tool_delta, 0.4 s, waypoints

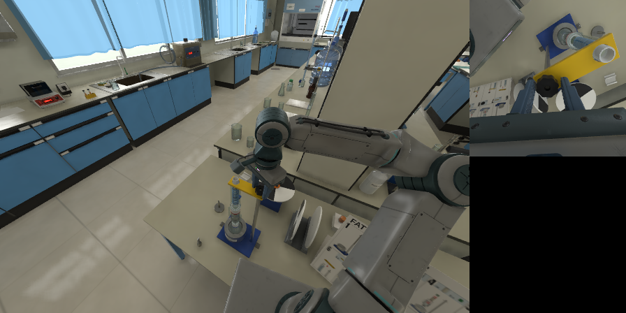R 80 405 294, 0 100 0, -56 0 83, 39. Base. Camera 842, 0 67 74, 100 0 0

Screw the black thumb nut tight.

R499500500500500474487
